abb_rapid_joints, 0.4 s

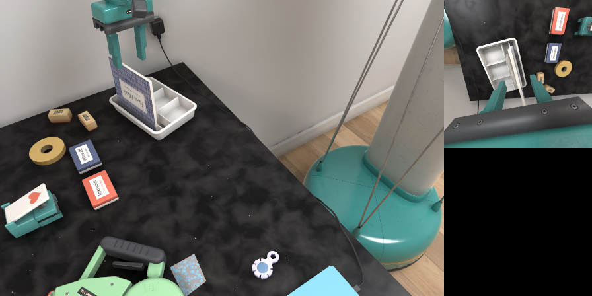R joints -34 23 30 6 22 -33 -124, 762 -273 936, 13 3 -99, 96 26 13, 50. Torso joints 736. Camera 914 376 1333, -33 -59 -74, -85 53 -3
MoveAbsJ [-33.8,23.3,29.8,6.4,21.6,-32.6,-123.9], vmax, fine, tool0;
g_MoveTo 50.3;
Set_torso [736.3];

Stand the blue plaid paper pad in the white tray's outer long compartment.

MoveAbsJ [-42.2,18.7,36.5,8.7,39.1,-32.8,-116.3], vmax, fine, tool0;
g_MoveTo 50.2;
